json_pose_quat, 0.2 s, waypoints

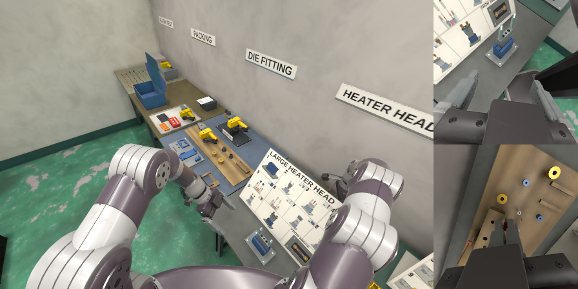R 448 -545 54, -2 -6 -100, -95 32 0, 8. L 317 -32 151, -29 -63 -72, -91 42 0, 94. Base. Camera 25 -1 807, 73 1 -69, 1 -100 0
{"right": {"position": [0.448, -0.545, 0.054], "rotation": [0.025, 0.584, -0.811, 0.018], "gripper": 0.008}, "left": {"position": [0.317, -0.032, 0.151], "rotation": [0.315, 0.502, -0.780, 0.202], "gripper": 0.094}, "base": [0.000, 0.000, 0.000]}

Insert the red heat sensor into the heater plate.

{"right": {"position": [0.448, -0.545, 0.067], "gripper": 0.007}}
